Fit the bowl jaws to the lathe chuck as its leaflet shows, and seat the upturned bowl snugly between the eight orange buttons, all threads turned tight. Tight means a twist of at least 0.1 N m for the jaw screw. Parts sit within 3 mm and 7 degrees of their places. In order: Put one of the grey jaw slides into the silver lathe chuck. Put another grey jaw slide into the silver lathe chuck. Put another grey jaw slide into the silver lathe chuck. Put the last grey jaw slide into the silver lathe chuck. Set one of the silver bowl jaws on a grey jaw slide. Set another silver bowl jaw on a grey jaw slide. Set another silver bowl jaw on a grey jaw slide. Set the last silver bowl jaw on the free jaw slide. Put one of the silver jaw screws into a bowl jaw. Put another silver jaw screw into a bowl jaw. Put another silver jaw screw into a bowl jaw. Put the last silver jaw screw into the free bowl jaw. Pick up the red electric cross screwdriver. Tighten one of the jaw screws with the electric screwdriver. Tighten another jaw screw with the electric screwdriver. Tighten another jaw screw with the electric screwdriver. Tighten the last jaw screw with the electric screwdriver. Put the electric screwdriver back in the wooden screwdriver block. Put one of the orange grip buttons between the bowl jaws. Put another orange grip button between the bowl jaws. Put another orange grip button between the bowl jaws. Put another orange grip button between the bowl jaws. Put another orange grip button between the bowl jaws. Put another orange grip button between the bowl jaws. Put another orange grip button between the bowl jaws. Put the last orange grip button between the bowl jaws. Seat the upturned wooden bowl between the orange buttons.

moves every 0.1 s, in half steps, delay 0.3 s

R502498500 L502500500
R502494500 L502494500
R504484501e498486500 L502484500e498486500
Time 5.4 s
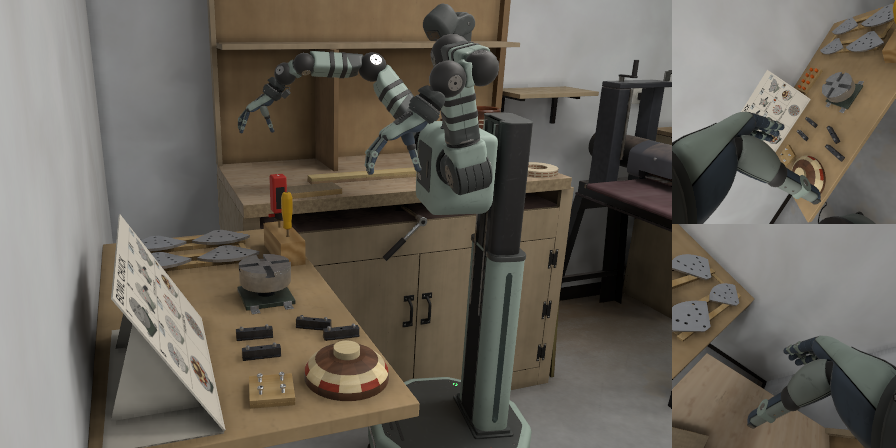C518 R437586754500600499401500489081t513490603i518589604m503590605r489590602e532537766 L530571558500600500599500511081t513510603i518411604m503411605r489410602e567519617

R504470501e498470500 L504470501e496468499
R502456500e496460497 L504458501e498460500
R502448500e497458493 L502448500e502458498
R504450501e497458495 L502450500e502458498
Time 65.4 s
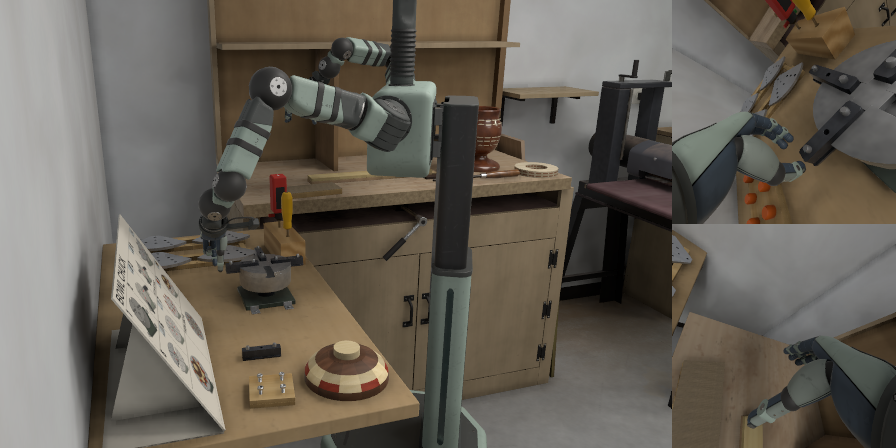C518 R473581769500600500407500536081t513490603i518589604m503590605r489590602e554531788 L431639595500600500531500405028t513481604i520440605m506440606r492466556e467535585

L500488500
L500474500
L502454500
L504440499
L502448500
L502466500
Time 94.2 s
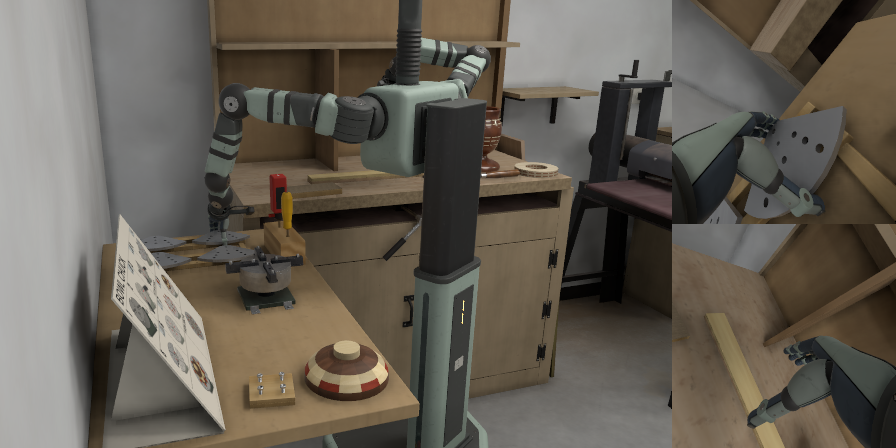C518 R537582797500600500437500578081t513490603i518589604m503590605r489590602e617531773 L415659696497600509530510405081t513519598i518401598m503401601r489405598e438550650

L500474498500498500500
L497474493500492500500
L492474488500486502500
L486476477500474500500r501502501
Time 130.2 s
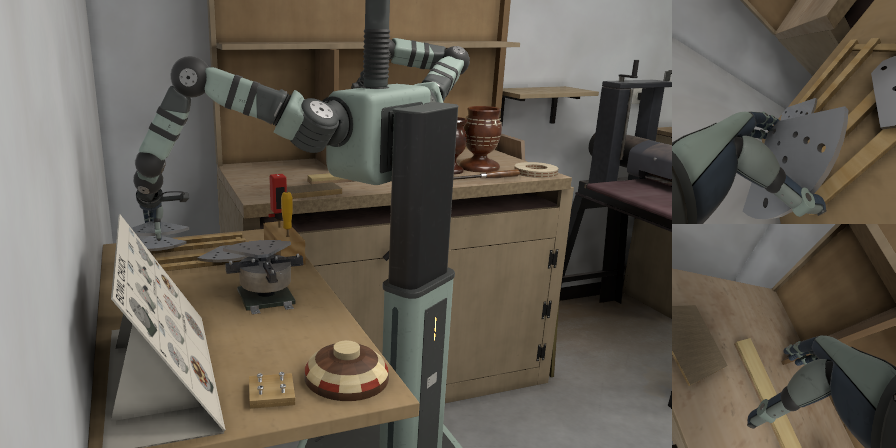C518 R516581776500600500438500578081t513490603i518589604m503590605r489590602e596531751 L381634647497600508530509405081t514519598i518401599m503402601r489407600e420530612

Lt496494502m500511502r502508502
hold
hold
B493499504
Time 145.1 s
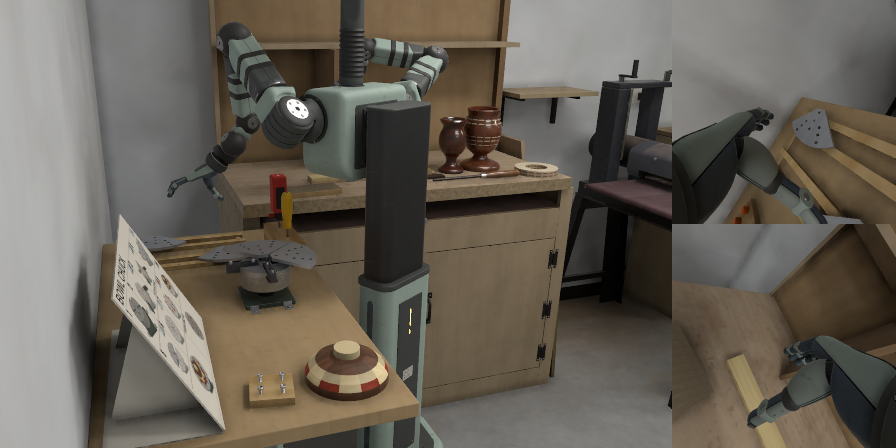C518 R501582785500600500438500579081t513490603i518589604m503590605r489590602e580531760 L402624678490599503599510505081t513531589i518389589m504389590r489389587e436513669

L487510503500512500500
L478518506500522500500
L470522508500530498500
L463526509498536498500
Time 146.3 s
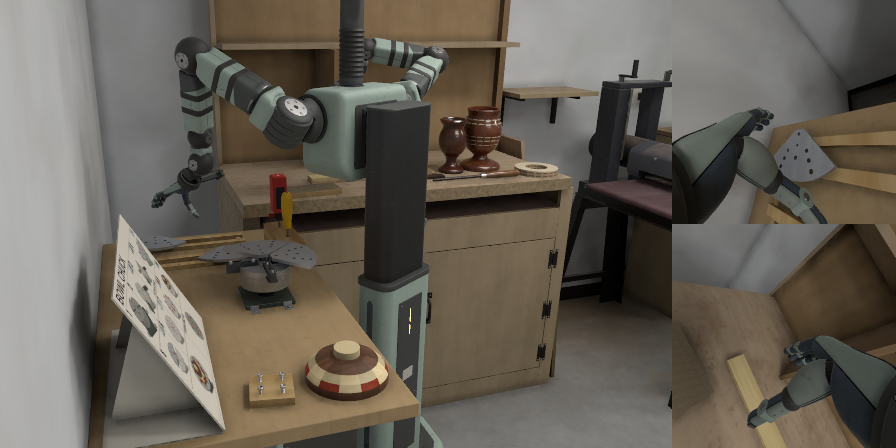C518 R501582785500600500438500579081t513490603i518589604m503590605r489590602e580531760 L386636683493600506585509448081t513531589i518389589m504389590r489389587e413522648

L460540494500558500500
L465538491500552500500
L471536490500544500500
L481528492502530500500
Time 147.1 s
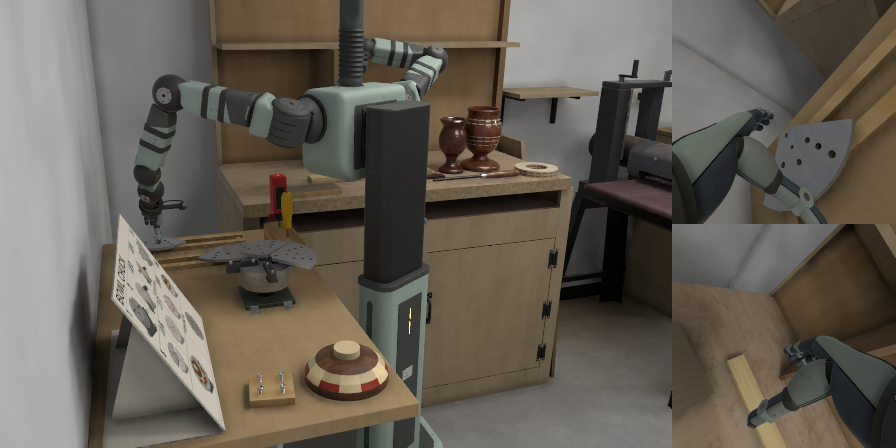C518 R501582785500600500438500579081t513490603i518589604m503590605r489590602e580531760 L370652681497600508532509406081t513531589i518389589m504389590r489389587e401544636

L502500498
hold
hold
hold
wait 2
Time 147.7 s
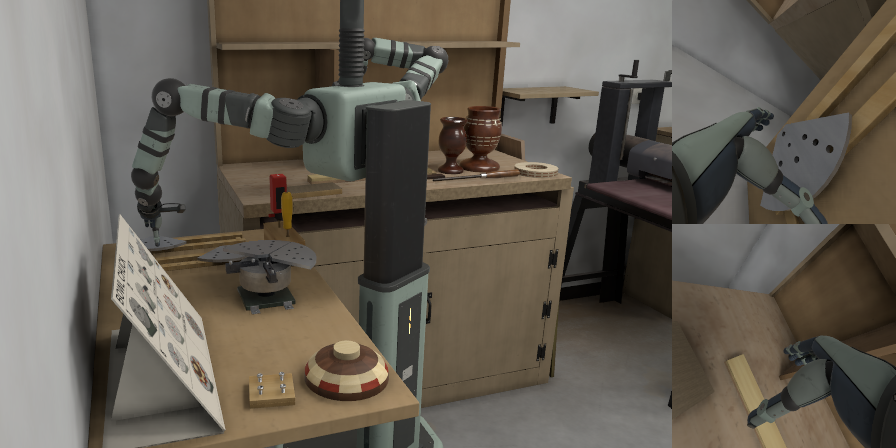C518 R501582785500600500438500579081t513490603i518589604m503590605r489590602e580531760 L370653681497600508530509405081t513531589i518389589m504389590r489389587e400546636

hold
hold
L502498500
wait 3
L502506500
L502514500
L502520502
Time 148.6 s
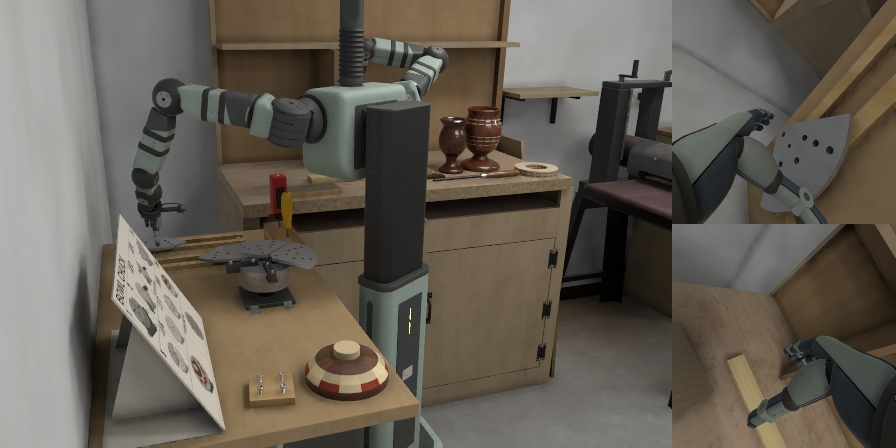C518 R501582785500600500438500579081t513490603i518589604m503590605r489590602e580531760 L370653681497600508530509405081t513531589i518389589m504389590r489389587e400546636

L502524502500498500500
L502524500
L500516498
L500506498
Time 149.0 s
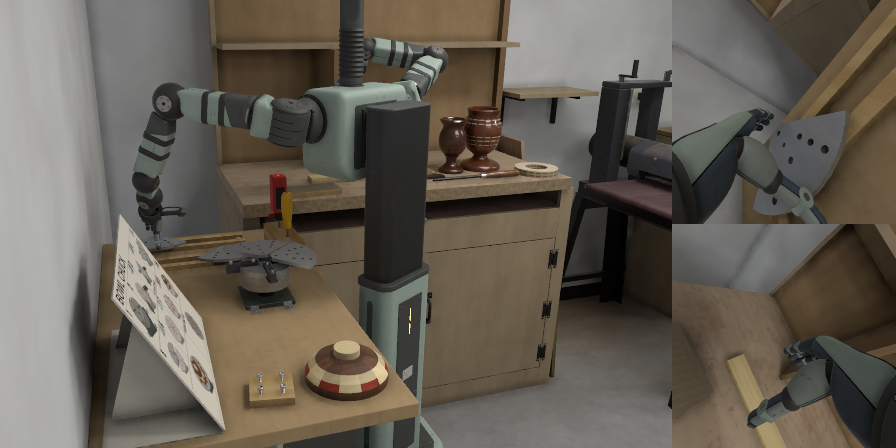C518 R501582785500600500438500579081t513490603i518589604m503590605r489590602e580531760 L370657682497600508530509405081t513531589i518389589m504389590r489389587e400549637

hold
Li500502502m500502502r500502502
Li500506505m500505505r500506505
Li500509507m500509507r500509507
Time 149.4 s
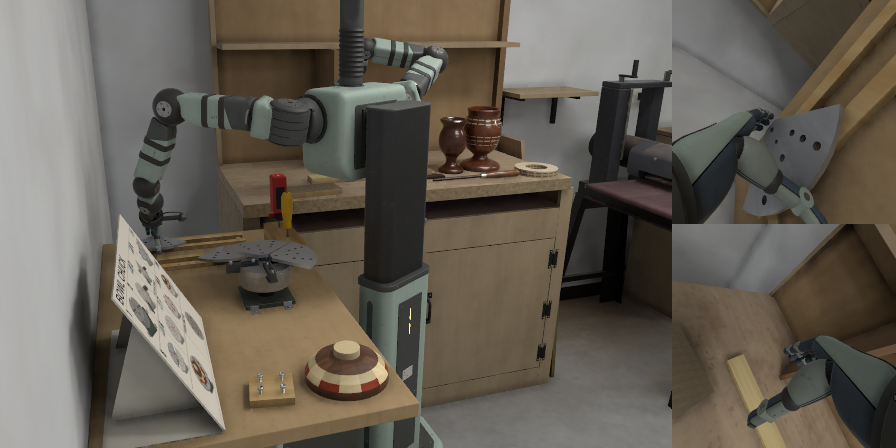C518 R501581785500600500438500579081t513490603i518589604m503590605r489590602e580531760 L370660682497600508531509405081t513532589i518389589m504389590r489389587e400552638

Li500511508m500511508r500511508
Li500511508m500511508r500511507
Lt500499500i500501500m500506504r500506504
Lt500494505i500503501m500499498r500502501
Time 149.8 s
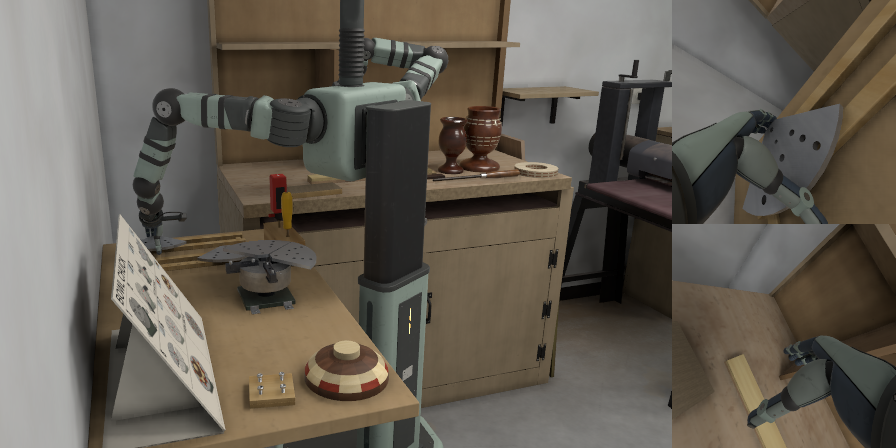C518 R501582785500600500438500579081t513490603i518589604m503590605r489590602e580531760 L370660682497600508531508405081t513532589i518396595m504396596r489395593e400552638

Lt500495504i500503500m500499497
Lt499492506i500506503m500502500r500501500
Lt499495503i500505502
Lt499495503m500502501r501500500
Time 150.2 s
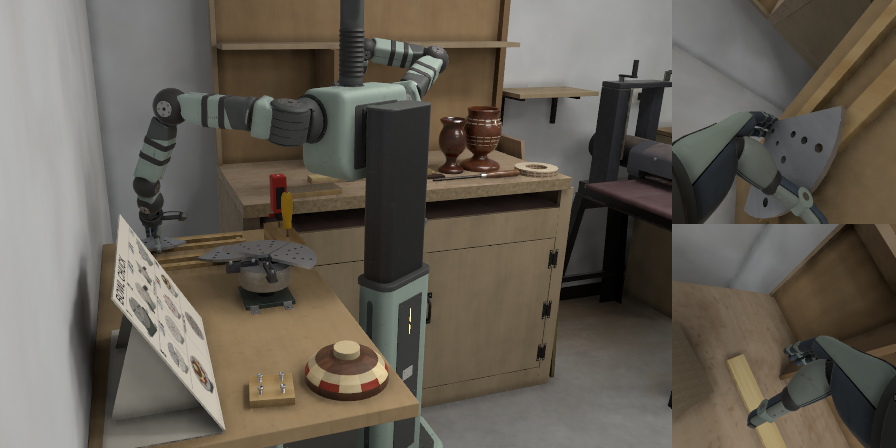C518 R501582785500600500438500579081t513490603i518589604m503590605r489590602e580531760 L370659682497600508531509405081t513530590i518398596m504399599r489402598e400552638

Lt499495503i500505502
Lt499494504i500505503m500502500
Lt500493505m500503501r500501500
Lt500493504i500507503
Lt499492505i500509504m500504502
Lt499492504i500510505m500506503
Lt499492504i499512506m500508503r501501501
Lt499491504i499513506m500509503r501502501
Lt499491504i499514506r501503501
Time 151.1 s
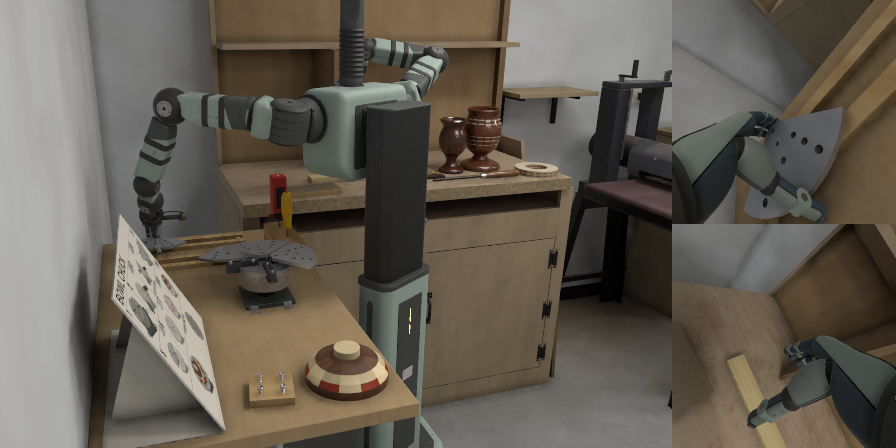C518 R501582785500600500438500579081t513490603i518589604m503590605r489590602e580531760 L370659682497600508531509405081t514522596i518400597m504400599r489403597e400552638

Lt499491504i500515506r500503501
hold
Lt498490504i500516506m500510503r500503501
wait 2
L503500495
L503492496
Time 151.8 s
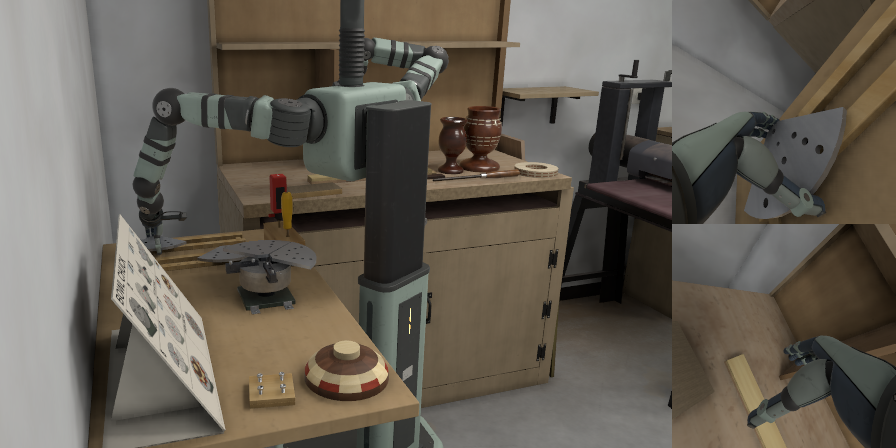C518 R501582785500600500438500579081t513490603i518589604m503590605r489590602e580531760 L370659682497600509531510405081t513520598i518401599m504402601r489404598e400552637

L501476496t499492503i499517506r501503501
L500458498
L502446498
L504442499
L502454498t497493502i499516505r502503502
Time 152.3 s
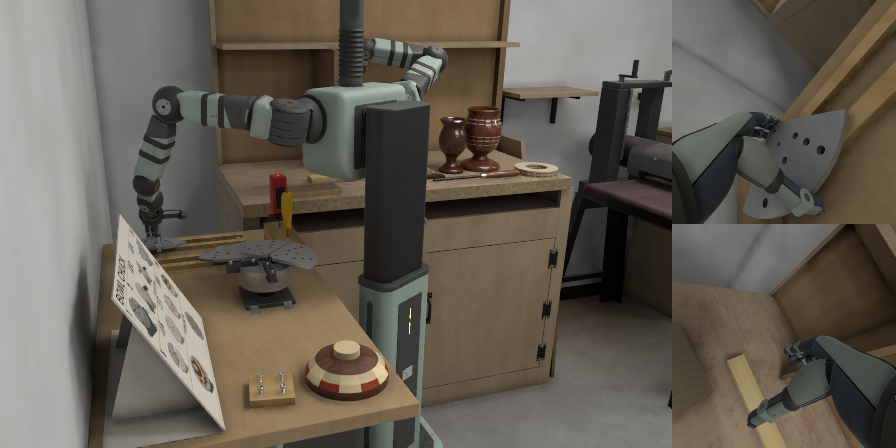C518 R500582785500600500438500579081t513490603i518589604m503590605r489590602e580531760 L370656682497600508531509405081t514519598i518401599m504402601r489405598e400547637

L500470500
hold
L500494498t497494502r501506502
hold
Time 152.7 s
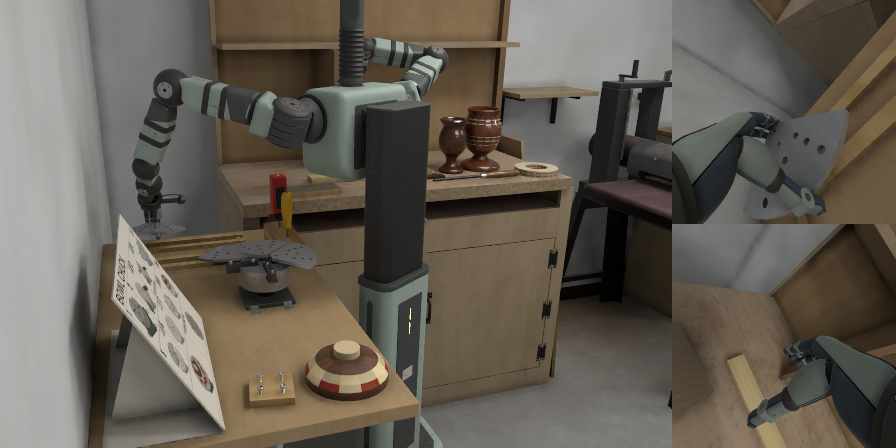C518 R501581785500600500438500579081t513490603i518589604m503590605r489590602e580531760 L370646682497600508531509405081t514519598i518401599m504402601r489405599e402540636

hold
L502498498 B500500501
B498498508
B495495520
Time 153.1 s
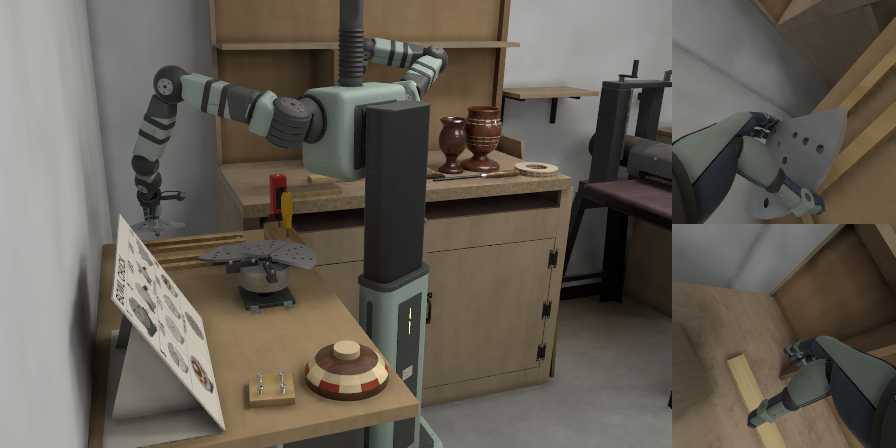C518 R501582785500600500438500579081t513490603i518589604m503590605r489590602e580531760 L370645682497600508531509405081t514519598i518402599m504402601r489406599e402538636

B492492534
L505496497500500500500i499517506m499510502r502506502 B490489547
B487486557
B485484564
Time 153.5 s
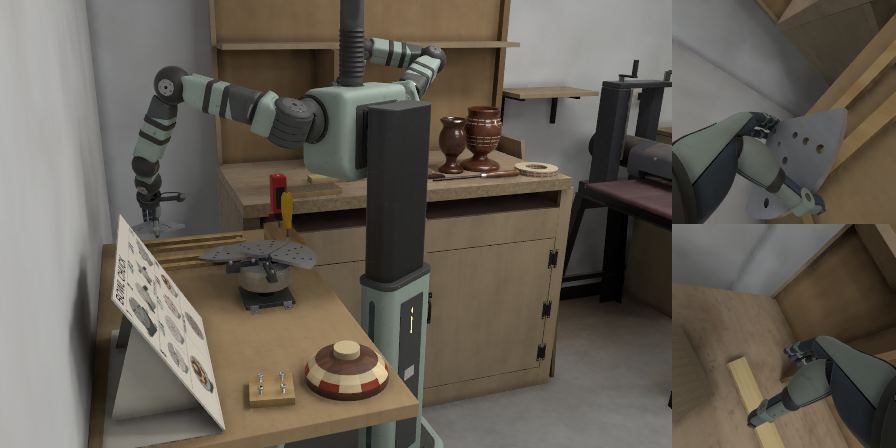C518 R498582784500600500436500577081t513490603i518589604m503590605r489590602e579531762 L370645678497600508533509406081t514519598i518402599m504402601r489406600e404538632

L502496500 B485483570
B485483571
B485483570
B486484565
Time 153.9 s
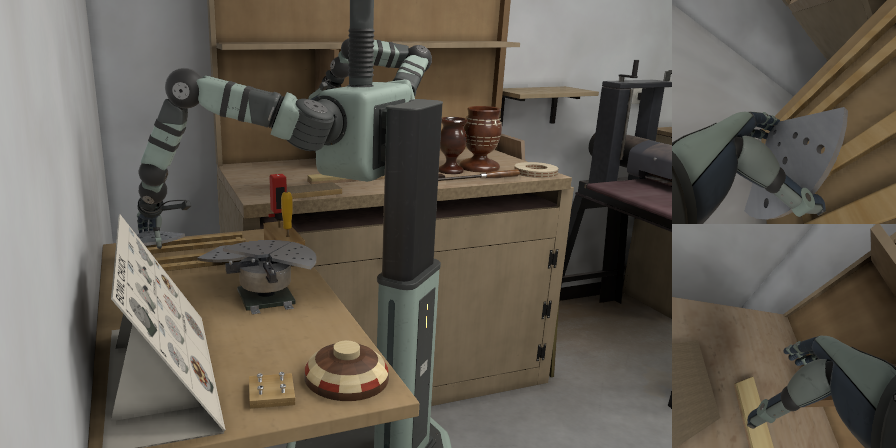C518 R484581779500600500424500565081t513490603i518589604m503590605r489590602e567531771 L376645652496600507549508413081t514519598i518402599m504402601r489406600e417538614

B487486557
Lt496494503i499518506r503507502 B489489547
B492492536
B495495522
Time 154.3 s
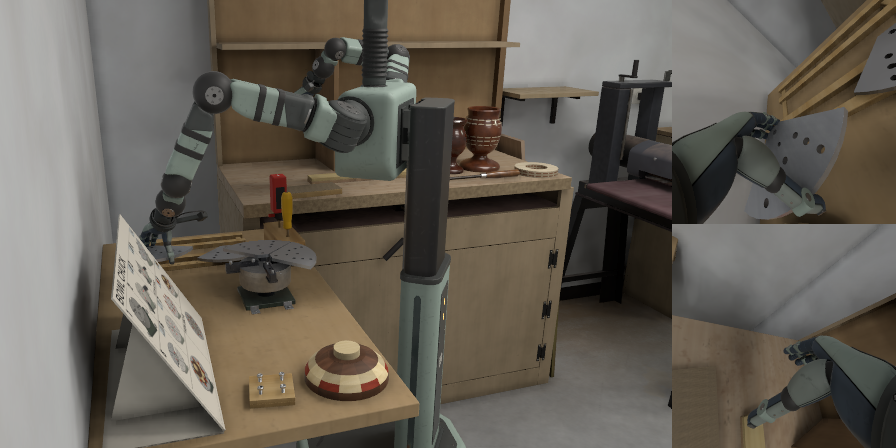C518 R466581769500600500411500545081t513490603i518589604m503590605r489590602e547531781 L391645620494600506568508427081t514519598i518402599m504402601r489406600e441539591

hold
Lt497491503i499516505m500508502r502506502
hold
hold
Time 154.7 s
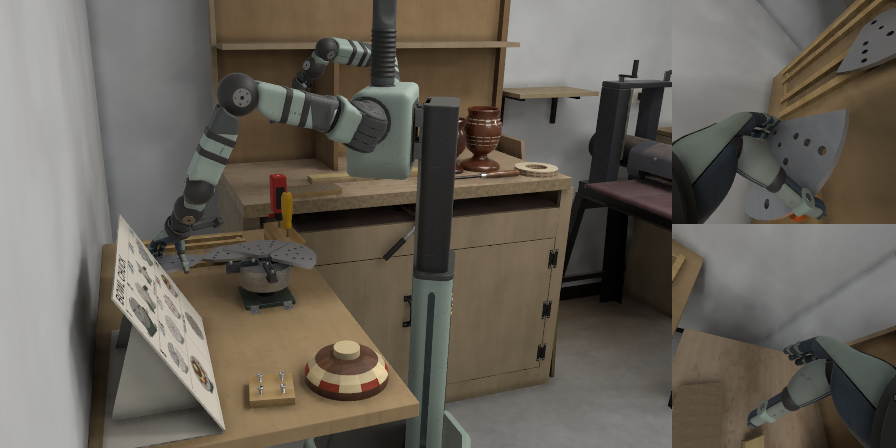C518 R460581764500600500407500537081t513490603i518589604m503590605r489590602e540531783 L399645609494600506574509434081t513522598i518403600m504403602r490407600e450539585

hold
hold
Li498517505m499509501r502508502
hold
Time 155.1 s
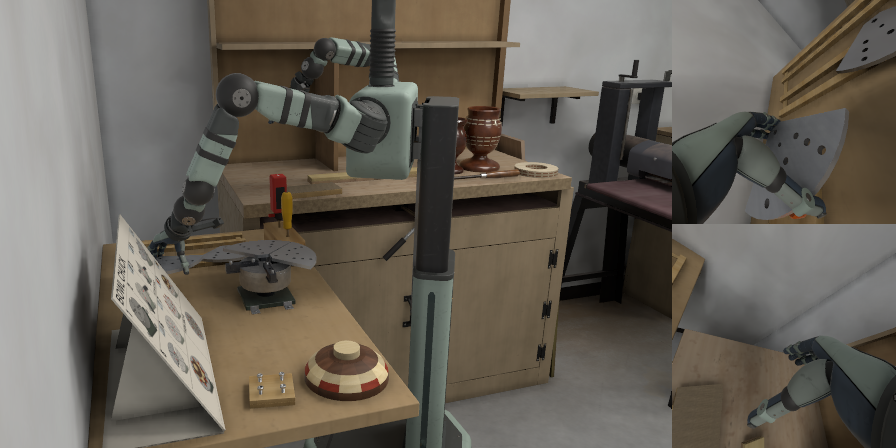C518 R459582764500600500407500537081t513490603i518589604m503590605r489590602e541531783 L398645609494600506574508434081t514520598i518402600m504403602r490407600e449539586

hold
hold
L507492495500502500500
L515486489
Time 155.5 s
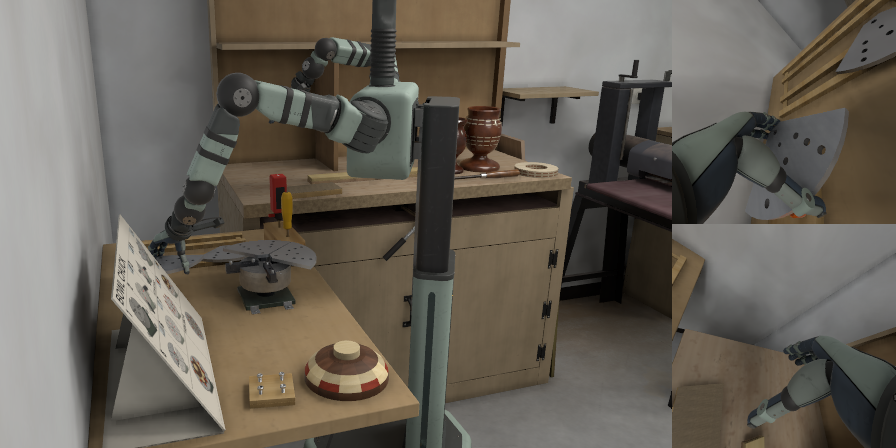C518 R460582764500600500407500537081t513490603i518589604m503590605r489590602e541531783 L399645609494600506574508434081t514520598i518402600m504403602r490407600e449538586

L524478481500504500500
L534472472500508500500
L546468467500512500500
L555466460502514500500
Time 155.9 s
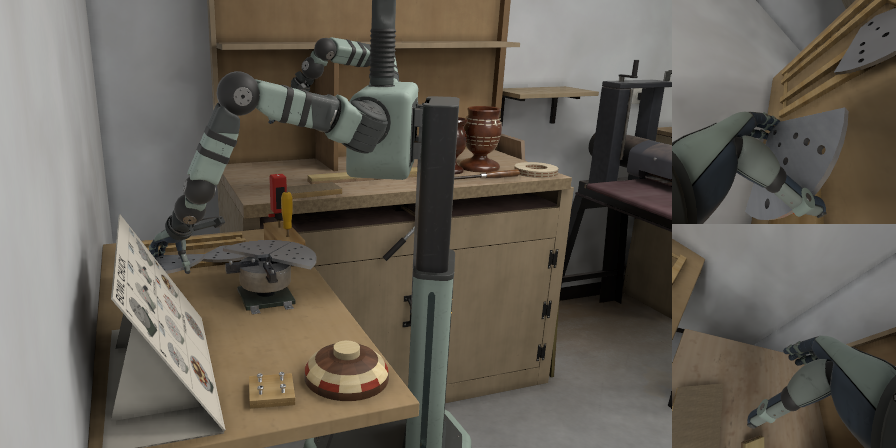C518 R459582764500600500407500537081t513490603i518589604m503590605r489590602e541531783 L400644608494600506574508433081t514520598i518402599m504403601r489407600e450537585

L561468460502514500500
L565472460500514500500
L567478463500514500500
L570484465500514500500
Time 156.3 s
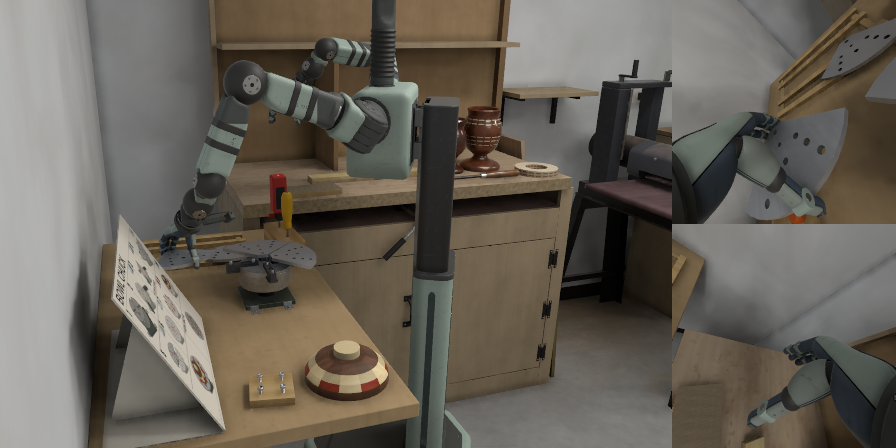C518 R460582764500600500407500537081t513490603i518589604m503590605r489590602e541531783 L409637601494600507568509427081t514520598i518402599m504403601r489407600e455531579

L572488468500516500500i499518506m500510502r502507502
L574490470500516500500
L577492475500516498500
L578494479500516498500
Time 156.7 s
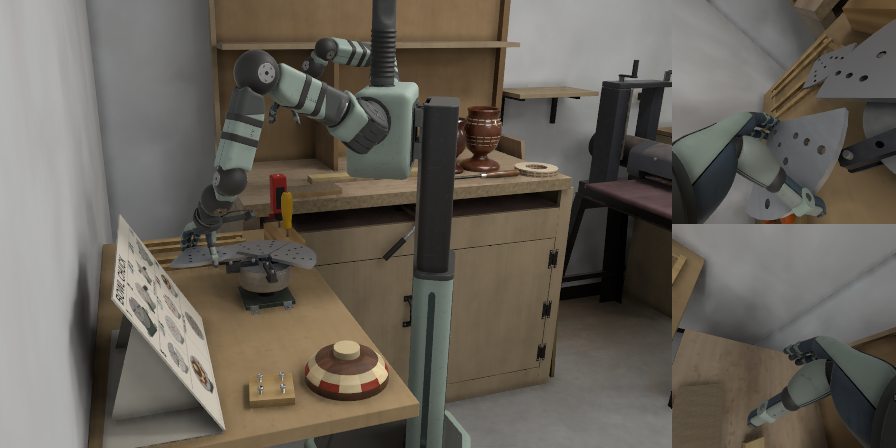C518 R460582764500600500407500537081t513490603i518589604m503590605r489590602e541531783 L424633592494600507560509420081t514520598i518402599m504403601r489407600e462526573

L577496481500516500500
L579496484500516500500
L578498489502516500500
L575500493502516500500
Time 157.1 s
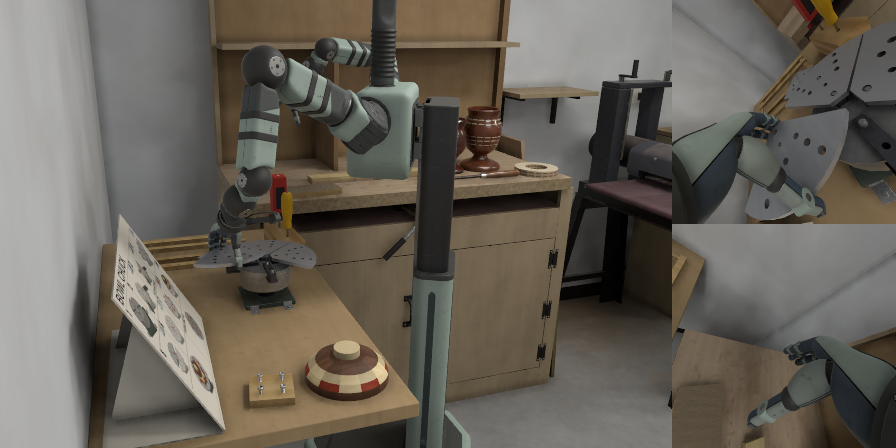C518 R460581764500600500407500537081t513490603i518589604m503590605r489590602e541531783 L440631586495600508549509413081t514520598i518402600m504403602r489407600e466523569

L564502495500512498500
L550506496500510498500
L533510499500506500500
L520512500500504500500
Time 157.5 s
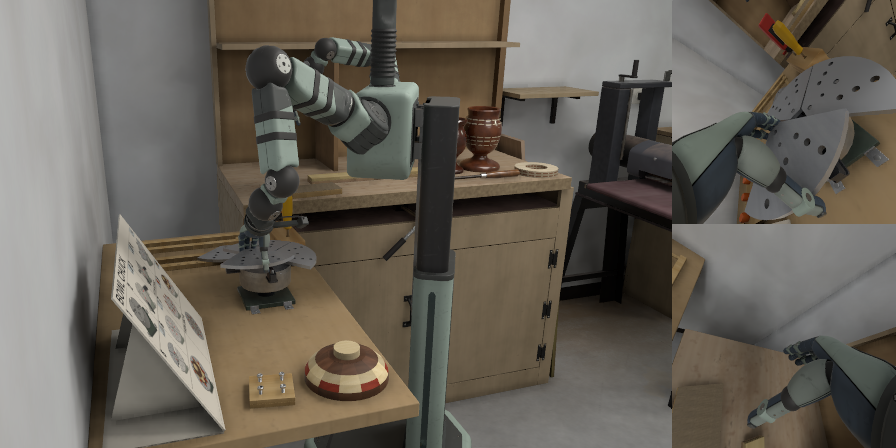C518 R460581764500600500407500537081t513490603i518589604m503590605r489590602e541531783 L457632583495599509538510408081t514520598i518402600m504403602r489407600e468524567

L511508498
L504504499
L502502500
hold
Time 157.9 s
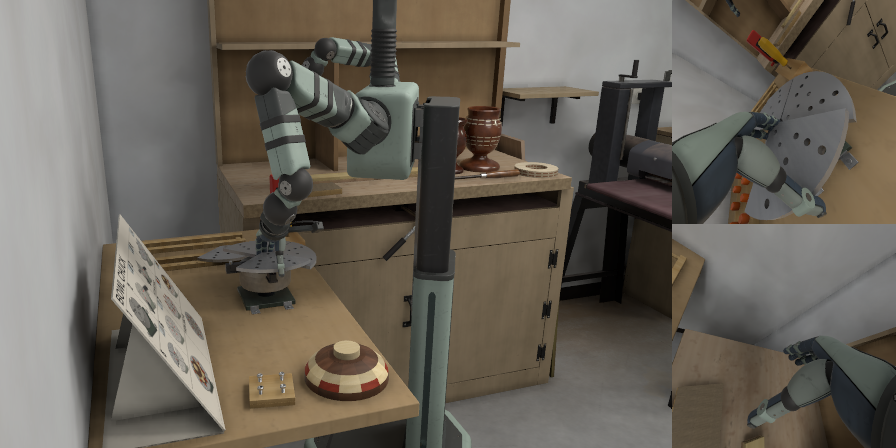C518 R460582764500600500407500537081t513490603i518589604m503590605r489590602e541531783 L465634583497599510533510406081t514520598i518402600m504403602r489407600e468527564

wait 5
L500498500
L496500499
L496502497500502498500
L496502497
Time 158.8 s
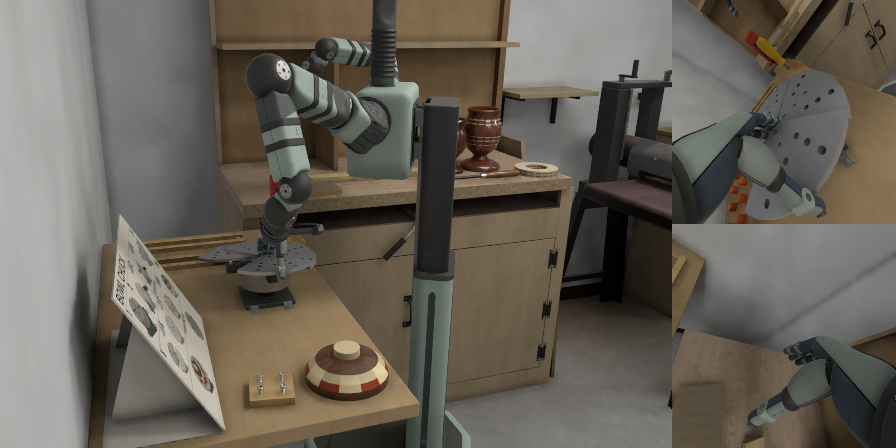C518 R460581764500600500407500537081t513490603i518589604m503590605r489590602e541531783 L465635583497599510533510406081t514520598i518402600m504403602r489407600e468527564

L498504500
L500506500
L502506500t497492503i498519506m499510502r503506502
L502508500
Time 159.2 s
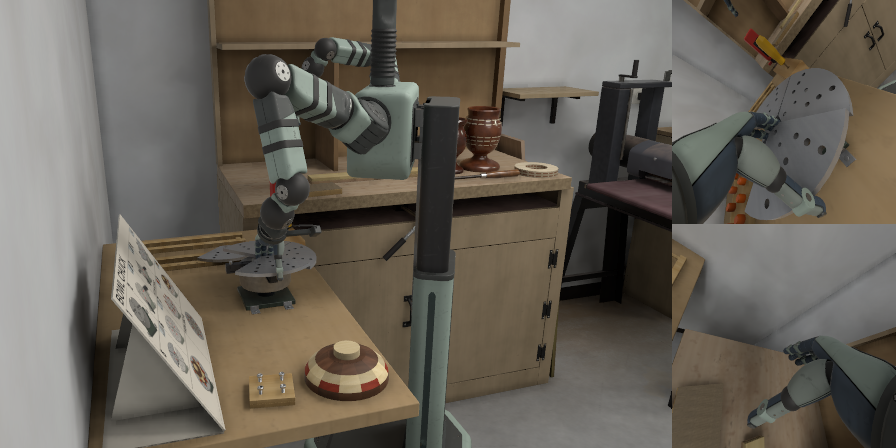C518 R460582764500600500407500537081t513490603i518589604m503590605r489590602e541531783 L464636582498599510532510406081t514520598i518402600m504403602r489407600e467528564

L502512500
L500498500
Lt500485505i499513504m500507501r500503501
L502500500
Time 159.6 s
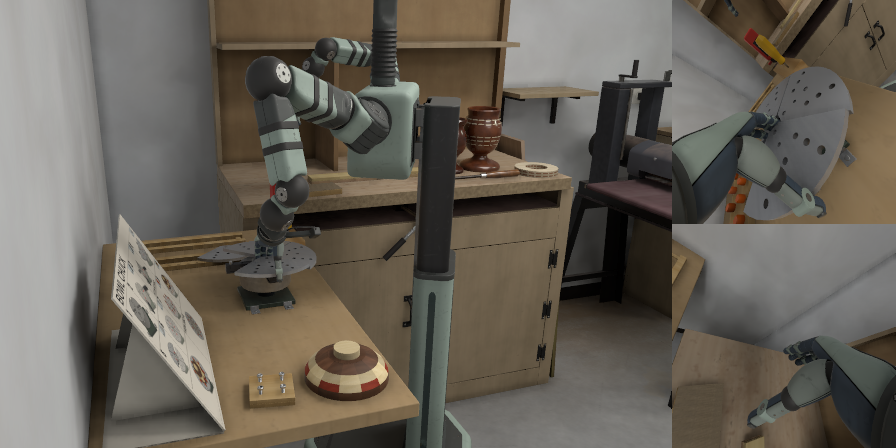C518 R460581764500600500407500537081t513490603i518589604m503590605r489590602e541531783 L464637582497599510532511406081t514520598i518402600m504403601r490406600e467529563

hold
hold
Lt498486505i500514505
hold
